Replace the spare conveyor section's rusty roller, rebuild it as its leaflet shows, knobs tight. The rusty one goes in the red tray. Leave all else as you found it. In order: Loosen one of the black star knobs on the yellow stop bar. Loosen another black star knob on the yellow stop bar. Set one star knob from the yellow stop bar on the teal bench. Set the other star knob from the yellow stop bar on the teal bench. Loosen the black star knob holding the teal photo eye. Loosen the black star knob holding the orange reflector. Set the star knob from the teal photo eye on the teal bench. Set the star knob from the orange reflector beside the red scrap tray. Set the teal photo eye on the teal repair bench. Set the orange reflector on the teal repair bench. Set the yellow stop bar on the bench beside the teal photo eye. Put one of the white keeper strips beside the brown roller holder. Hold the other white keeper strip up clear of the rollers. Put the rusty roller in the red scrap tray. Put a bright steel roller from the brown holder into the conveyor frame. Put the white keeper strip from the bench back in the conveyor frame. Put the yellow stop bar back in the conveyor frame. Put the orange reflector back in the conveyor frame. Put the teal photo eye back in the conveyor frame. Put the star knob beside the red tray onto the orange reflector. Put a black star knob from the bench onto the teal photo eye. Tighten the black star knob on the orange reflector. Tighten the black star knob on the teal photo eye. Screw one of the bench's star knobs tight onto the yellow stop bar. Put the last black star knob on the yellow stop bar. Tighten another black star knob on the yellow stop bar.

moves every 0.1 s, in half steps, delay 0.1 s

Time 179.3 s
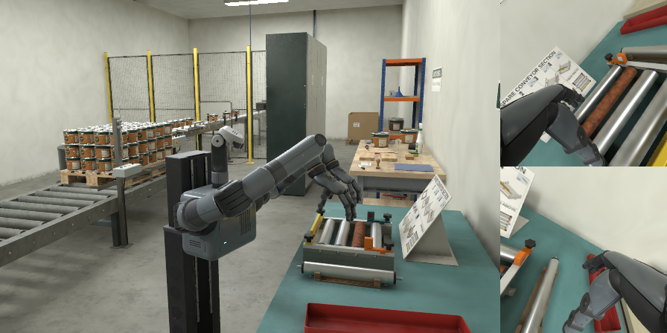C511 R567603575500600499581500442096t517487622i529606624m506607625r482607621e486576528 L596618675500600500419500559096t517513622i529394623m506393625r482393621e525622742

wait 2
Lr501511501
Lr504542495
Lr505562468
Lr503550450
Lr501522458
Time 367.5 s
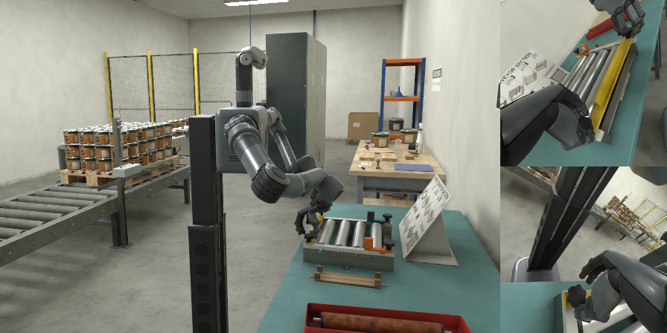C511 R549637623501600500440500580052t508508623i526577624m506577625r487540566e510568540 L575636700500600500440500580028t518476624i525433624m506430624r487459560e524538783

R482490493t509501501 Lt500488498i500502500m500505499r500499498
R502484484t506503500 Lr500499498
R528480487t502507500 L502500498t500491498i500500499m500505499
R546478495t499507500 L502500498t499493498i500498500m500504499
R536486499 Lt499495499m500503499r500500501
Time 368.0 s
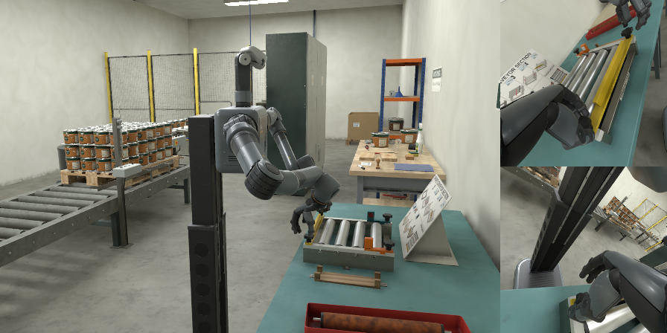C511 R549633620501600500440500580052t518510624i526578624m506579625r487540566e510566539 L575636700500600500440500580027t518475624i525435623m506430625r487458557e524538783

R516496500 Lt499496499i500498501m500502499r500500502
Lr500501503
Lt500494499m500502499
Lt500492498m500503499
Lt500491498i500501499m500504499r500500499
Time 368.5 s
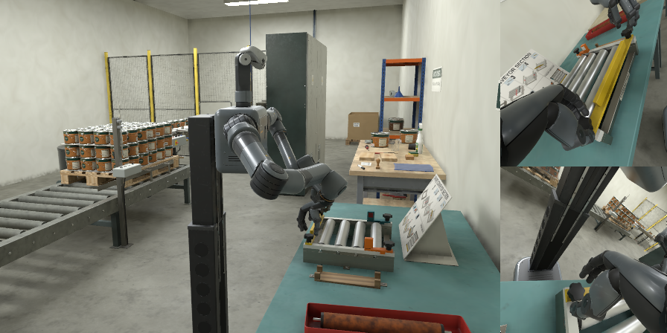C511 R552632620500600500440500580048t517514624i526578624m506579625r487540566e511566540 L575636700500600500440500580028t518476624i525432624m506430624r487459560e524538783

Lr500499498
R500502500 Lt500489498i500502500m500505499
Lt500486497i500503500m500507499r500499498
Lt500485496i500504499m500507498
Lt500488497i500501499m500506498
Lt499491498i500499500m500505498
R500506500502496500500 L504498502t499494499i500497501m500503499
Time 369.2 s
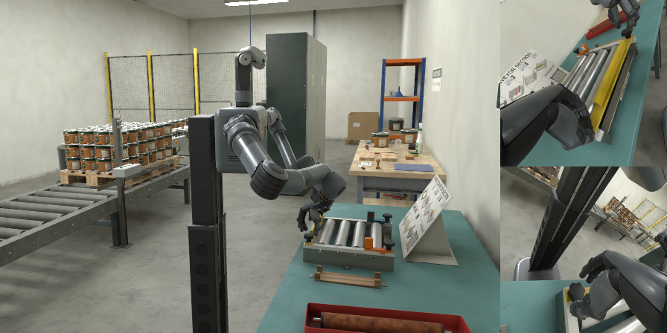C511 R552632620500600500440500580048t517514624i526578624m506579625r487540566e512566540 L575636700500600500440501580026t518475623i525435623m506430625r486457557e524538783

R500516502502488500500 L506496508r500500501
R498522502500484500500t500505500i500495500m500494500 L508496510t499497499i500499500m500502499
R500524502500486500500t500511500i499490500m500490500 L506498508t499500500i500502499m500501500r500500499
R502518502500492500500t500505499i500498500m500498499 L504500506t499501500i500502499m500499500r500500499
R500508502500496500500t501517497i499492499m500492498r500501498 Lt499501500i500500499
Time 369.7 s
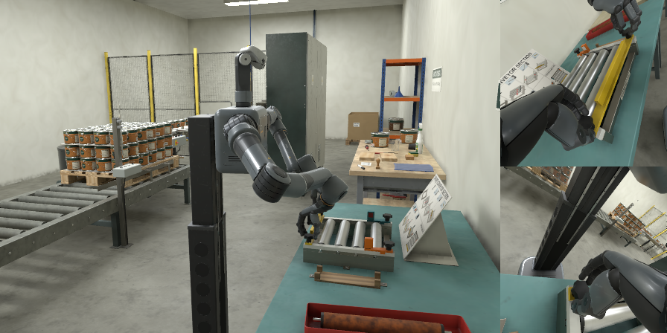C511 R552637620500600501433500574035t517520624i526572624m506572625r487540566e513569542 L576635700500600499440501580029t518476624i525432624m506429625r486457557e524537783

R500502502t500499500i500497500m500497500r500500501 L504502498t499502500i500499500m500498500
Rt501511498i500494499m500494499r500500499 L504502486t500503500i500499500m500497500
R500500502498524500500t502527492i499488497m500490496r500500498 L510502484t499506500i501494501m500495500r500501504
R500500502498568500500t504540485i499483495m500485494r500500497 L522500495t499504500i501493501m500497500r500501505
R500500502500600500500t504538485r500500497 L530500503r500501505
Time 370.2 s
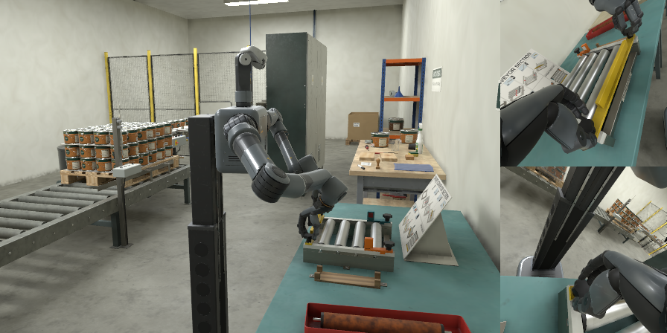C511 R552638620500600499450501586029t517523623i526570624m506568623r487540564e509568540 L578636699500600500440500580045t519487624i526427624m506424625r487458560e526539782

R500500504500610498500i499482495m500484495r500500497 L534500501t497498499r500501505
R502500506500610498500t505533488i499483496m500486495r500500497 L532500491t497494499i500499500r500501505
R504500506500608498500t505528491i499487497m500488496r500500497 L528500483t498490499i500499500
R504502506500606498500t505522494i499492498m500491497r500500497e389542521 L517500473t500487499
R504502508500606498500t504514497i500496499m500496499 L507500466t503486500r500500501
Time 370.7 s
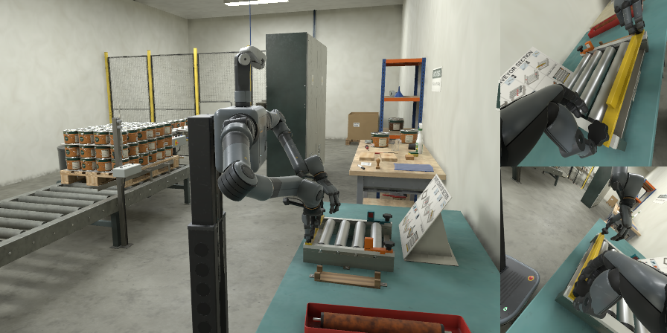C511 R552637621499600500544501590028t515523623i525567624m506568623r487540559e483568537 L584636697500600500440500580052t511492623i526424625m506424625r487460566e530542781

R504502506500608498500t504509498i500501500m500499500r500501498e367602590 L495498462t506484500e512520494
R504502504500610498500t505507499i500503501 L479498465t511484500
R502500502498596498500t505507499i500503501m500500501r500502499 L467500473t512487500
R496498504500556498500t506513498i500498500m500497500r500501501 L460504493t511497501
Rt504508499i500498499m500498499r500500501 L466502513t508503501
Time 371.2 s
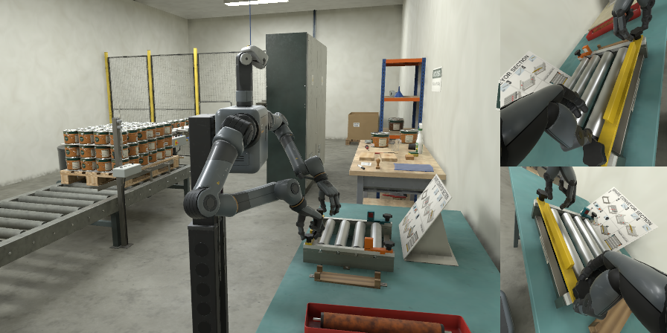C511 R552637620499600501596500528032t515521623i525569625m506570625r487542557e457589562 L580636690501600500441500581031t518471622i526424625m506424625r487460567e530545781

R500500508498502498500t499500500i500499500m500499499r500499500 L475504525t505507501
Rt497497500i500501500m500499499 L485504530t502512502
Rt497497500i500502500m500501499 L497504532t499512502
Rt498497500i500503500m500502500 L509502532t497512502
R500500502t499497500i500503500m500502500 L523502529t496511501
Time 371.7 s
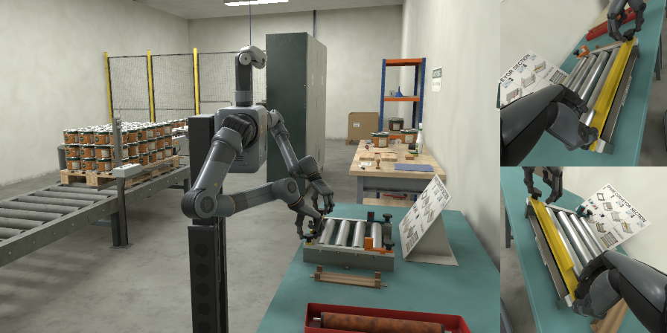C511 R552637621500600500596500528036t514518623i526570624m506572624r487541557e456590562 L577636697500600499440501580040t526480624i526424625m506424625r487460567e526540782

Rt501497500i501505500m500504500r500499503 L533502519t491508500
Rt502499500i500505500m500504500r500499505 L534502505500500500500t490502500
Rr500499506 L532500489t493497500
Rt501501500r500500506 L525498475t494493500
R500500496t501501500i500501500 L515498468t497490499
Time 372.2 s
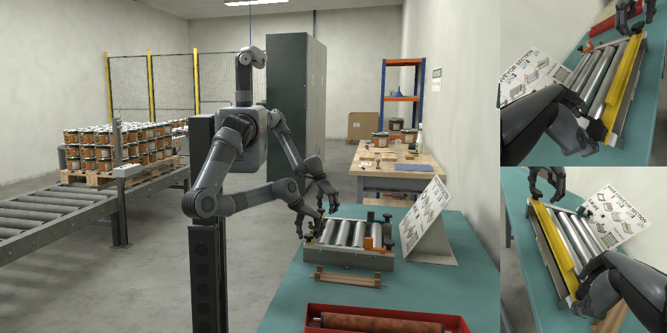C511 R552637622500600500596500528043t516516623i526576624m506577624r487540564e457590562 L584637698500600500440500580054t513494624i526424625m506424625r487460567e529541781

L501498464t501487499
Rr500500501 L487496464t506485500
L473496467t510486500
L461498475t511489500
L456500493t511497501
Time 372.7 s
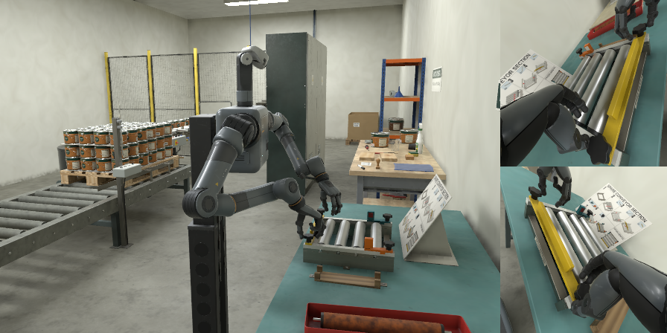C511 R553637621500600500596500528043t517517624i526576624m506577624r487540566e456590562 L582636691500600500441501581032t512472621i526424625m506424625r487460567e531545780

R496498500 L462502513t510505502
L475504527t508509502
L489506534t504512502
L503504536t500514502
L515504532t497513502
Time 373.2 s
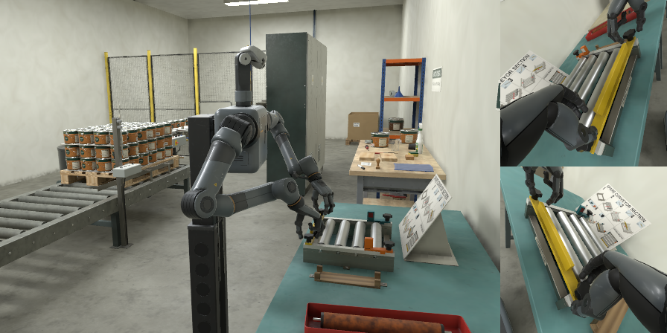C511 R552637621500600500596500528043t517517624i526576624m506577624r487540566e456590562 L576636695500600499440501580035t525475623i526424625m506424625r487460567e527542782

L525502523t493511501
L532502513t491505500
L536500501t491501500
L530500487t493496500
L521500473t496492500
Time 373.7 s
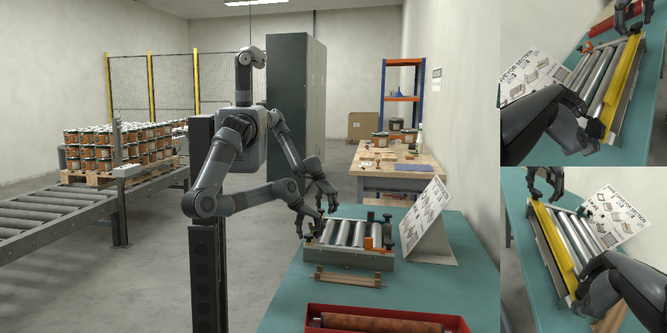C511 R552637621500600500596500528043t517517624i526576624m506577624r487540566e457590562 L583637699500600500440500580054t516494624i526424625m506424625r487460567e529541781

L511498466t499489499
L497498462t502486499
L483498464t507485500
R498500496 L469496469t511486500
L457498479t512489500
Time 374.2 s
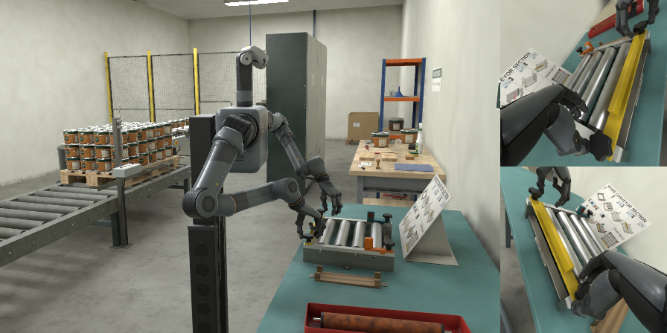C511 R553637621500600500596500528043t517517624i526576624m506577624r487540566e456590562 L584636692501600500441501581037t507477622i526424625m506424625r487460567e531545780

L454502495t512498501
R496498502 L464504517t510506502
L479504531t507509502
R502500504 L493504536t504512502
L507504534t499513502
